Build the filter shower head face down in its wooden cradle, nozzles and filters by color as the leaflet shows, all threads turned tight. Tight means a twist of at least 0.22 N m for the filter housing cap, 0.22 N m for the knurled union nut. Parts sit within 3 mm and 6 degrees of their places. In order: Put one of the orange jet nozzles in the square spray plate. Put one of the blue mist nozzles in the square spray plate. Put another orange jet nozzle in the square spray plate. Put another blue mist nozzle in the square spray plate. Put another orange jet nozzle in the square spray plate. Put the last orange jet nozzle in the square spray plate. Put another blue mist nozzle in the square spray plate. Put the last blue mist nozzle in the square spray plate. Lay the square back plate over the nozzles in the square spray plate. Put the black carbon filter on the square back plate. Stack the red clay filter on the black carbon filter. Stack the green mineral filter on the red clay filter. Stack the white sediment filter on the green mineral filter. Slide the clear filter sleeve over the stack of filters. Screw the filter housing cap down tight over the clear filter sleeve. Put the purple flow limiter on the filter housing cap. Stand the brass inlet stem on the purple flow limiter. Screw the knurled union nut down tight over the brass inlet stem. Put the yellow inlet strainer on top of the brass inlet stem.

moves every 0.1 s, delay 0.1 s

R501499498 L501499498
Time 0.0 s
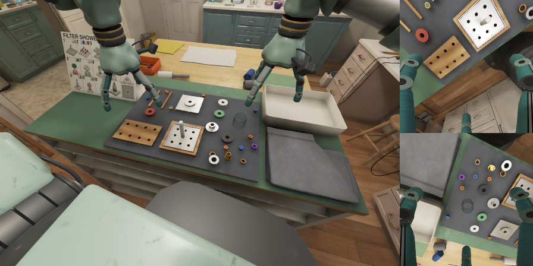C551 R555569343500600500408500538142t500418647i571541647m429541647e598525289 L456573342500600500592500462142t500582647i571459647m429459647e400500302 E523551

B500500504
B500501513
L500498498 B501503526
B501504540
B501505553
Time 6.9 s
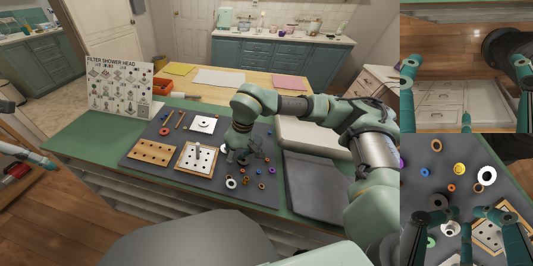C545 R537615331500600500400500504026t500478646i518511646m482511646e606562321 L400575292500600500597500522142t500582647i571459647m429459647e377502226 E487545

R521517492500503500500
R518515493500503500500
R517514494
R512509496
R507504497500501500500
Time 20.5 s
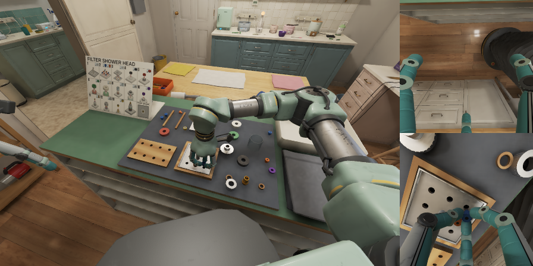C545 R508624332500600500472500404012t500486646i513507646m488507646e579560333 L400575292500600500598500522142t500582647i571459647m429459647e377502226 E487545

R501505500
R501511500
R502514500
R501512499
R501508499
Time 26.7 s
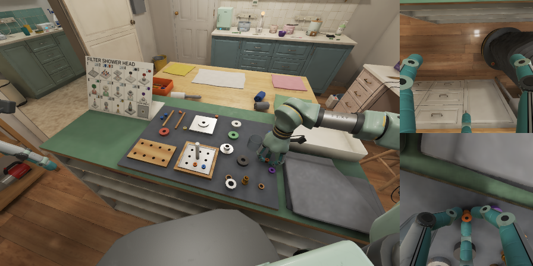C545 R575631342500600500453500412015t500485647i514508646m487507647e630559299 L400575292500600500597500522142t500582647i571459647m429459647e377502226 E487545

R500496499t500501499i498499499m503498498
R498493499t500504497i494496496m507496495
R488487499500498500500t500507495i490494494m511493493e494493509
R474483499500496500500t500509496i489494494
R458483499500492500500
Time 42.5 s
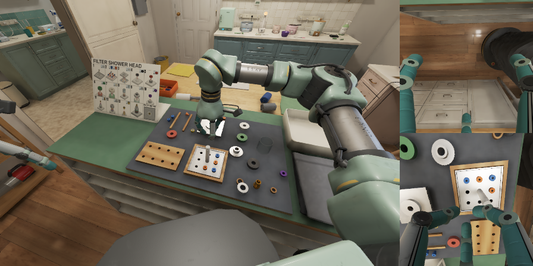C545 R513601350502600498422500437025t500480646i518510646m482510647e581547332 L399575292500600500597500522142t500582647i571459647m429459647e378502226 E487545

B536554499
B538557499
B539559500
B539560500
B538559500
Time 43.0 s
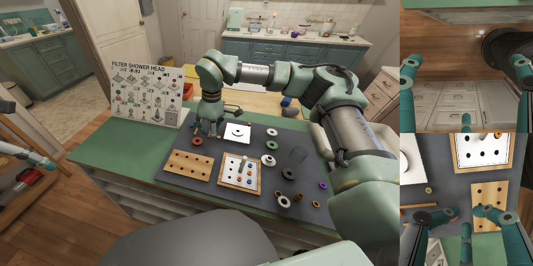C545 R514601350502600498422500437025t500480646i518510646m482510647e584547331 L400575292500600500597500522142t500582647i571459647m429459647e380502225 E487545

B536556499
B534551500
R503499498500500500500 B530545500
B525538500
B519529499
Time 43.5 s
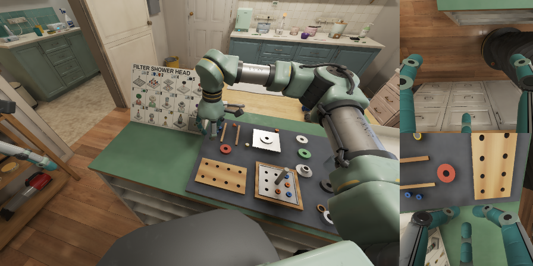C545 R515601349502600498422501437025t500480646i518510646m482510647e585546331 L401575291501600500598499522142t500582647i571459647m429459647e381502224 E487545

R504498498 B513520500
B507511500
hold
hold
hold
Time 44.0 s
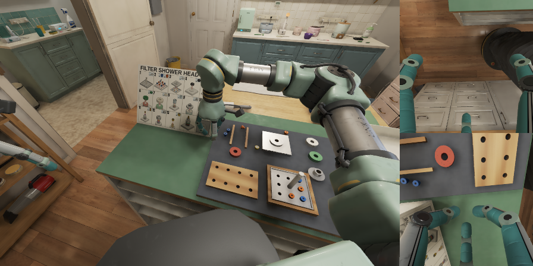C545 R515601349502600498422501437025t500480646i518510646m482510647e583546332 L401575291500600500598500522142t500582647i571459647m429459647e378502225 E487545

hold
hold
hold
hold
hold
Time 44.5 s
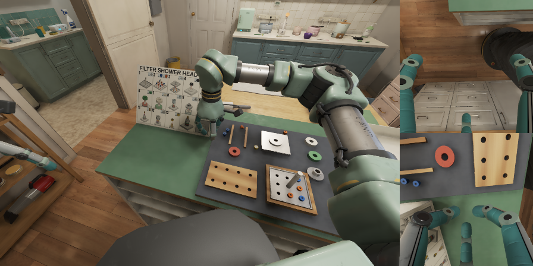C545 R514601350502600498422501437025t500480646i518510646m482510647e581546332 L400575292500600500597500522142t500582647i571459647m429459647e377502226 E487545

hold
hold
hold
hold
E497500
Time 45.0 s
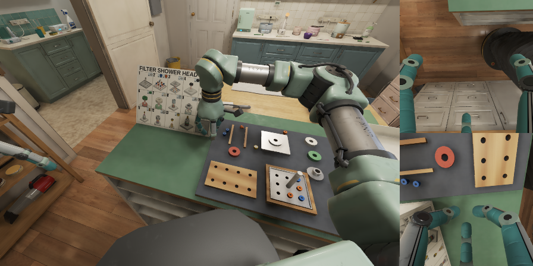C545 R514601350502600498422501437025t500480646i518510646m482510647e581546332 L400575292500600500597500522142t500582647i571459647m429459647e377502226 E487545

E479500
E448500
E413501
E388501
E381502
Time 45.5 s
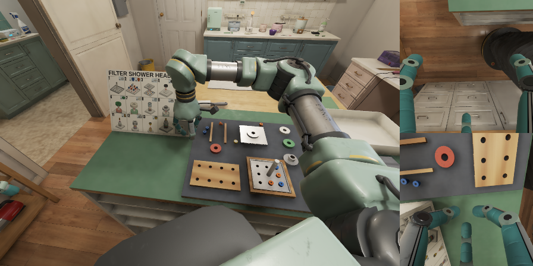C545 R488601349503600499437501422025t500480646i518510646m482510647e557546346 L389575267500600500590500543142t500582647i571459647m429459647e381502198 E475545

E395501
E426501
hold
hold
hold
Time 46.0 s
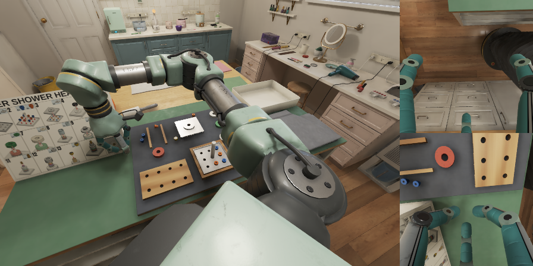C545 R438601330503600500477501403025t500480646i518510646m482510647e502546357 L383575214500600500564500577142t500582647i571459647m429459647e405502148 E450545

hold
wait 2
R502496500t500499500i501501500m499500499
R503494502
R510496512500498500500m499500500
R518502525500496500500
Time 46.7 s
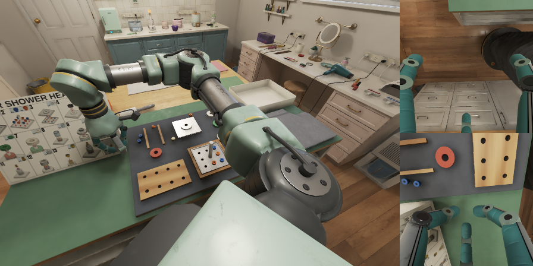C545 R437600330503600500478501403026t500479646i518510646m482510646e501546357 L383575213500600500563500578142t500582647i571459647m429459647e406502147 E449545

R528508540500493501500
R534511550500492501500
R537513555500491501500
R538514556500491500500
R538515555500491501500
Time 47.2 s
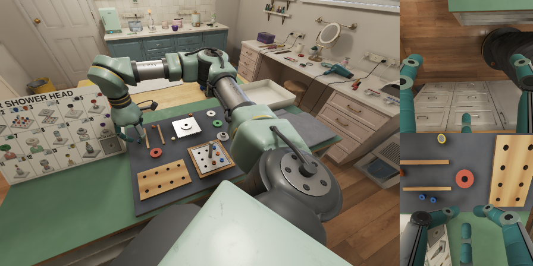C545 R448604347502600500488500401027t500479646i519511646m481510647e514547361 L383575213500600500563500578142t500582647i571459647m429459647e406502147 E449545

R538515555500491500500
R538515555500491501500
R538514555500490500500
R538514555500490501500
R538514555501490501500
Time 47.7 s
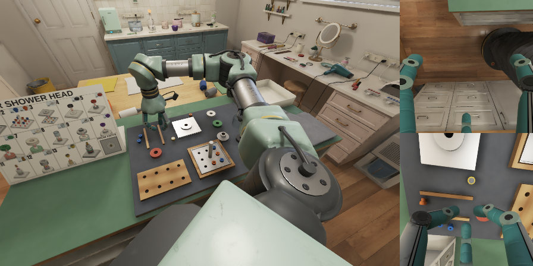C545 R463611370502600499501499400027t500479646i519511646m481510647e532549364 L383575213500600500563500578142t500582647i571459647m429459647e406502147 E449545

R538514555501491501500
R537514555501491500500
R537514555500491500500
R537514555500491500500
R537514555501491501500
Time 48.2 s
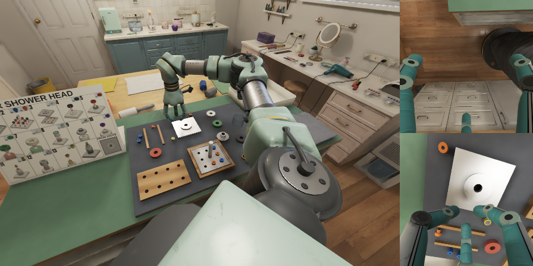C545 R478617393501600499514499401027t500479646i519511646m481510647e541552364 L383575213500600500563500578142t500582647i571459647m429459647e406502147 E449545

R536514553501491501500
R533514547501492501500
R527513538501493500500
R517508524501495500500
R508503511
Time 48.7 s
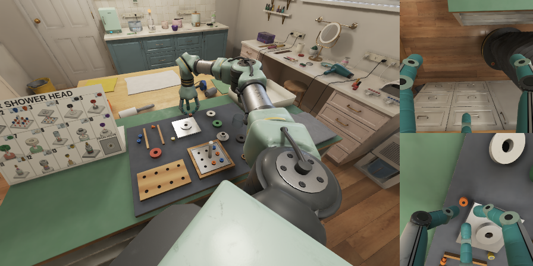C545 R491623413500600499525499403027t500479646i519511646m481510647e542555364 L383575213500600500563500578142t500582647i571459647m429459647e405502147 E449545

hold
hold
hold
hold
hold
R500498498
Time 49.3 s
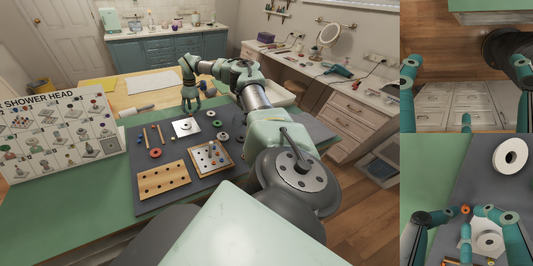C545 R492624415500600500527500404027t500479646i519511646m481510647e541555364 L383575213500600500563500578142t500582647i571459647m429459647e406502147 E449545

hold
hold
R500498498
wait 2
R500508499
R499517499
R499520498
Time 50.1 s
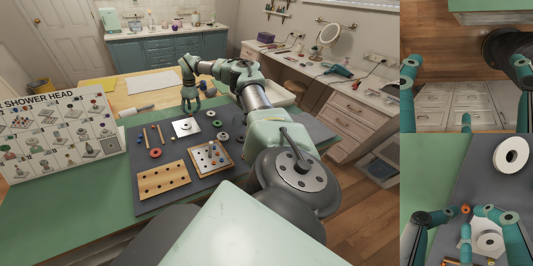C545 R492625415500600500527500404027t500479646i519511646m481510647e541555364 L383575213500600500563500578142t500582647i571459647m429459647e406502147 E449545

R499515499
R500508499
hold
hold
R501498498
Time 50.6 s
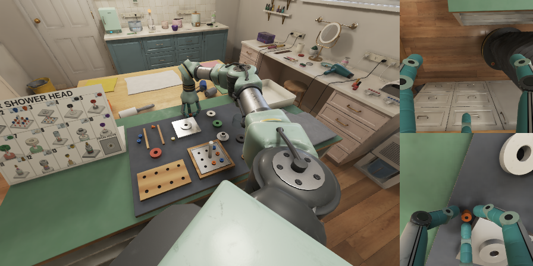C545 R491631415500600500527500404027t500479646i519511646m481510647e540559364 L383575213500600500563500578142t500582647i571459647m429459647e406502147 E449545

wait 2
Rt500505500i496498500m505498500
R501499499
Rt500505500m505498500
Rt500505500i496498500m505497500
Rt500505500i496498500m504497500
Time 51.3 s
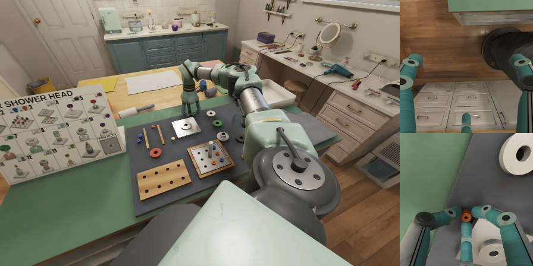C545 R492631415500600500527500404018t500483646i516509646m485509647e540559364 L383575213500600500563500578142t500582647i571459647m429459647e406502147 E449545

Rt500505500m505497500
R500496498t500501499i498499499m503498498
R501492497t500504497i494496496m507496495
R503484489500501500500t500508495i490494494m511494493
R507477479500502500500i489494494m511494493
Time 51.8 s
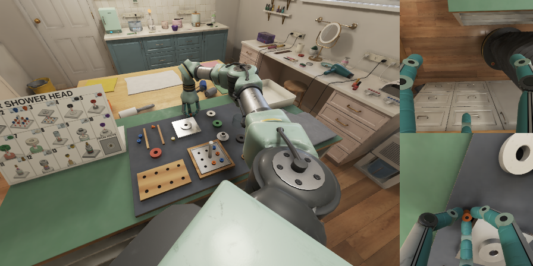C545 R492630415500600500527500404013t500486647i514508646m488507647e540558364 L383575213500600500563500578142t500582647i571459647m429459647e406502147 E449545

R512478462500504500500i490495495m511494494
R517483449500504500500
R520490440500505500500m510494495
R521494437500505500500
R521497436499505500500
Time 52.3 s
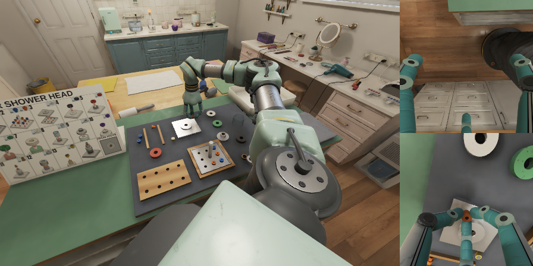C545 R496623400500600501523501403012t500486646i513507646m489507646e556555362 L383575213500600500563500578142t500582647i571459647m429459647e406502147 E449545

R520498436499505500500
R520499436499505500500
R521499436499505500500
R521499436499505500500
R521499438499505500500
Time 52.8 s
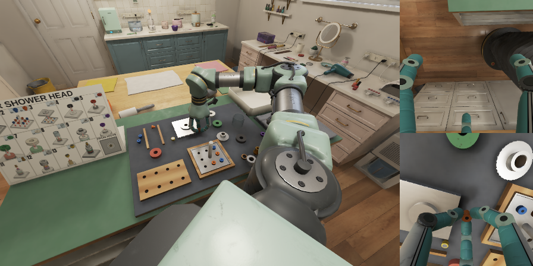C545 R505623375500600501515501401012t500486646i513507646m488507646e573555357 L383575213500600500563500578142t500582647i571459647m429459647e405502147 E449545

R518500444499504500500
R515502454499503500500
R510502470
hold
hold
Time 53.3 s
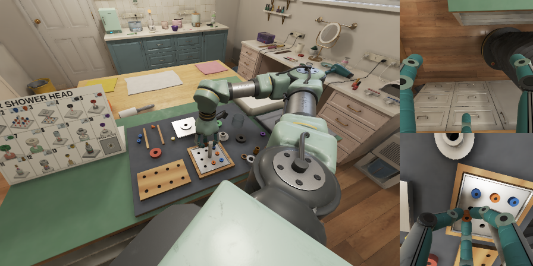C545 R511624354500600500510500401012t500486646i513507646m488507646e581556353 L383575213500600500563500578142t500582647i571459647m429459647e405502148 E449545

hold
R500499499
hold
R500502498
R501508498
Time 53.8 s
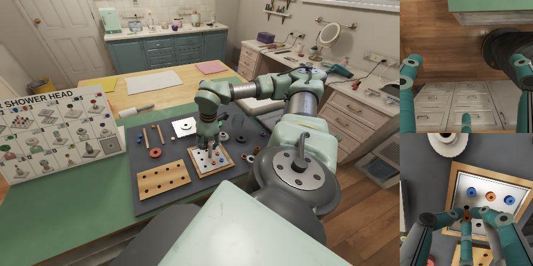C545 R512624352500600500510500401012t500486646i513507646m488507646e582556352 L383575213500600500563500578142t500582647i571459647m429459647e405502147 E449545

R501513498
R501513499
R500509499
R500505499
hold
